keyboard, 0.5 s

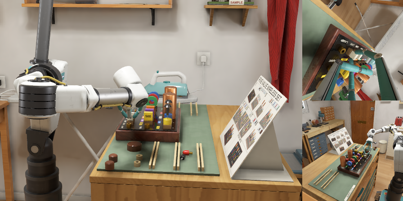R -80 434 1544, 0 65 76, 1 -76 65, 44, tips 0 54 154, 17 5 202, -15 3 202. Base. Camera 527, 0 23 97, 100 -1 0

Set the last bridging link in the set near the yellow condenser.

> z24 index 36 14 6 middle -37 15 6
